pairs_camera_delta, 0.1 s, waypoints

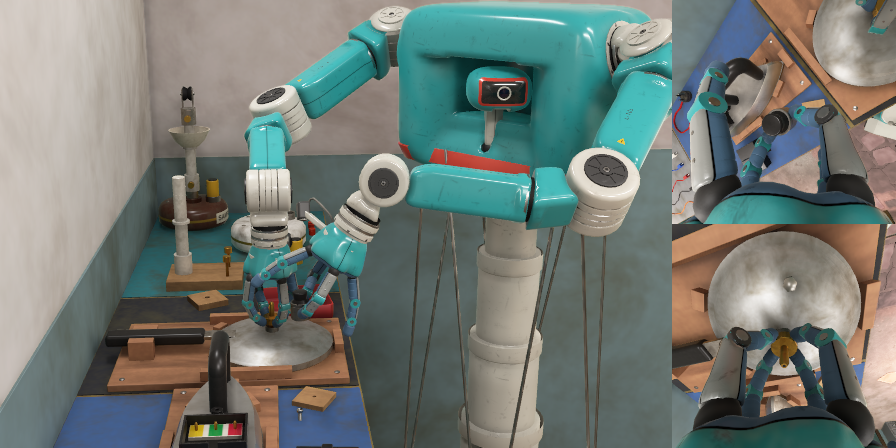R -106 152 1413, 0 96 29, 56 24 -80, 21, tips 0 -18 122, 18 0 122, 0 16 123, -16 0 122. L -46 116 1223, -53 82 21, -10 -30 95, 21, tips 0 16 123, 75 0 122, 0 -19 122, -75 0 122. Base. Camera 617, 0 -96 -29

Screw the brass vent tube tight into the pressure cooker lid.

R: position x=+0 y=+0 z=-1 rotation rx=+0.3 ry=+36.3 rz=+11.2 grip=-15 thumb thumb_x=+0 thumb_y=+22 thumb_z=-14 index index_x=-32 index_y=+1 index_z=-23 middle middle_x=-1 middle_y=-32 middle_z=-23 ring ring_x=+30 ring_y=+1 ring_z=-21 | L: position x=-1 y=+0 z=+0 rotation rx=+0.4 ry=+0.0 rz=+0.2 grip=-14 thumb thumb_x=+0 thumb_y=-14 thumb_z=-7 index index_x=+0 index_y=+0 index_z=-1 middle middle_x=+0 middle_y=+20 middle_z=-11 ring ring_x=+0 ring_y=+0 ring_z=+0 | base forward=-1 left=+0 turn_left=-0.1
